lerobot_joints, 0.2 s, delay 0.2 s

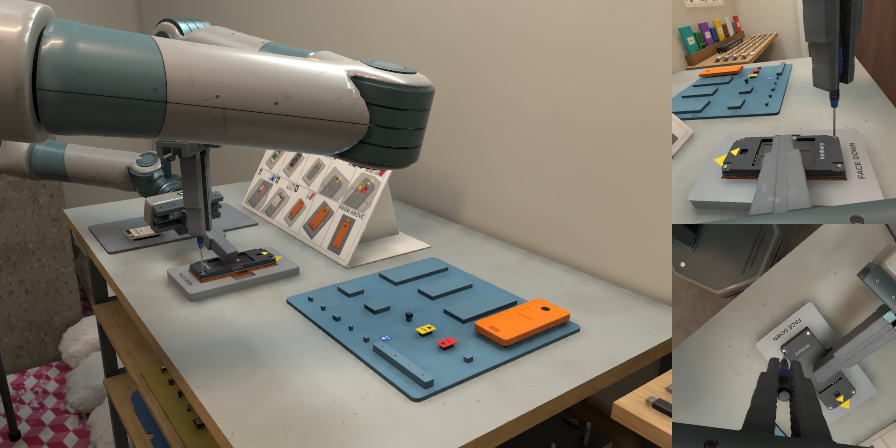R joints 76 49 -74 134 -93 100 157, 442 -219 109, 0 0 -100, 96 29 0, 12. L joints 61 16 -85 88 125 -37 109, 505 -216 40, -27 -90 -33, -96 29 0, 0. Torso joints 709. Base. Camera -183 -811 402, 82 47 -33, 50 -87 0
{"right_j1.pos": 76.4, "right_j2.pos": 49.1, "right_j3.pos": -73.9, "right_j4.pos": 134.2, "right_j5.pos": -92.8, "right_j6.pos": 100.4, "right_j7.pos": 156.9, "right_grip.pos": 9, "left_j1.pos": 60.8, "left_j2.pos": 16.0, "left_j3.pos": -85.2, "left_j4.pos": 87.8, "left_j5.pos": 125.3, "left_j6.pos": -37.1, "left_j7.pos": 108.8, "left_grip.pos": 0, "t1.pos": 708.7, "forward.pos": 0.0, "left.pos": 0.0, "turn_left.pos": 0.0}

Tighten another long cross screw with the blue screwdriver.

{"right_j1.pos": 77.6, "right_j2.pos": 49.1, "right_j3.pos": -74.4, "right_j4.pos": 134.1, "right_j5.pos": -91.9, "right_j6.pos": 100.0, "right_j7.pos": 102.3, "right_grip.pos": 0, "left_j1.pos": 60.8, "left_j2.pos": 16.0, "left_j3.pos": -85.3, "left_j4.pos": 87.8, "left_j5.pos": 125.3, "left_j6.pos": -37.1, "left_j7.pos": 108.8, "left_grip.pos": 0, "t1.pos": 709.0, "forward.pos": 0.0, "left.pos": 0.0, "turn_left.pos": 0.0}
